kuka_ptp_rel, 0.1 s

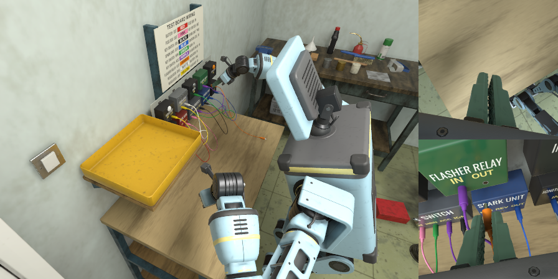R joints 135 57 -102 87 77 -56 34, 681 -387 295, 72 2 -70, 3 -100 0, 11. L joints 118 87 -64 140 -74 83 -164, 352 299 276, 34 -28 -90, -64 -77 0, 4. Torso joints 427. Base. Camera 143 738 981, 34 -67 -66, -89 -46 1

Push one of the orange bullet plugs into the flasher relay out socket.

R: PTP_REL {A1 -0.34, A2 -0.95, A3 0.17, A4 -1.81, A5 0.62, A6 0.29, A7 -0.99}
R: GRIP(0.3)
L: PTP_REL {A1 0.04, A2 0.03, A3 0.03, A4 0.07, A5 0.04, A6 0.01, A7 0.05}
L: GRIP(6.8)
